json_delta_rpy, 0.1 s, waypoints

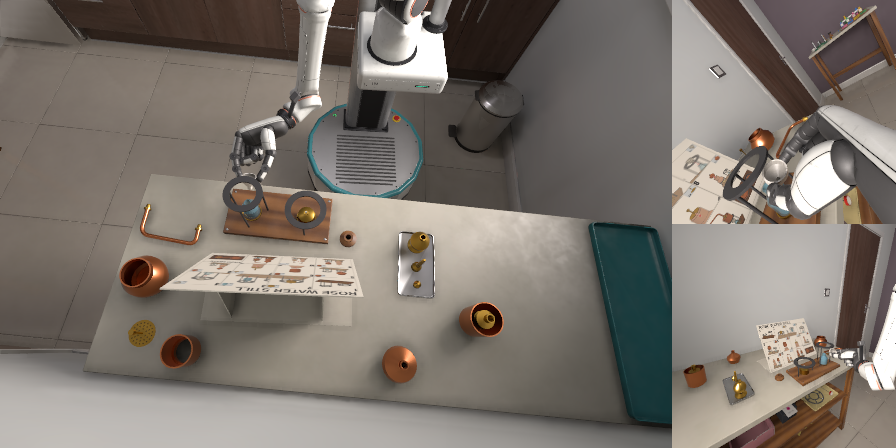R 558 -425 118, 97 -6 -26, -6 -100 0, 20, tips 21 37 176, 22 94 178, 9 64 89, -14 61 79, -31 60 72. Base. Camera 1019 -199 940, -36 3 -93, -3 100 5

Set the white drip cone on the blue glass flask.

{"arm": {"position": {"x": 7.0, "y": 0.1, "z": 1.9}, "rotation": {"roll": 0.2, "pitch": 0.8, "yaw": -0.4}, "grip": 0.03, "thumb": {"thumb_x": 0.4, "thumb_y": 9.7, "thumb_z": -2.0}, "index": {"index_x": 1.1, "index_y": -8.5, "index_z": -1.9}, "middle": {"middle_x": 0.0, "middle_y": -0.8, "middle_z": -0.3}, "ring": {"ring_x": -0.2, "ring_y": 0.4, "ring_z": -0.3}, "little": {"little_x": 0.8, "little_y": -0.7, "little_z": 1.0}}}
